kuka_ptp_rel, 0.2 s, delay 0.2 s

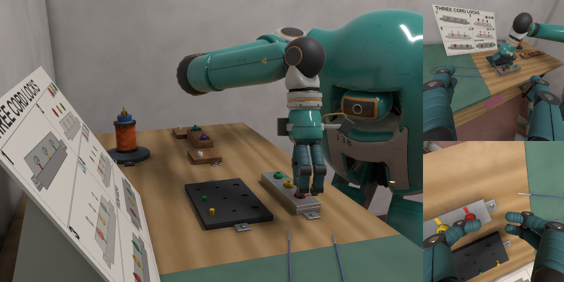R joints 106 39 -61 103 75 -91 46, 507 26 42, 19 15 -97, 77 60 24, 37, tips 0 -28 129, 12 26 130, -12 26 131. L joints 42 52 38 117 -69 90 -112, 452 270 216, 36 -87 -33, -91 -41 8, 126, tips 0 75 145, 12 -74 147, -12 -74 147. Torso joints 355. Base. Camera 1120 312 338, -75 -60 -29, -62 78 -2

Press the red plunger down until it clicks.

R: PTP_REL {A1 -0.76, A2 -0.02, A3 -0.40, A4 0.17, A5 -0.73, A6 0.53, A7 0.00}
R: GRIP(36.8)
L: PTP_REL {A1 0.07, A2 0.01, A3 -0.10, A4 -0.15, A5 -0.04, A6 0.00, A7 -0.07}
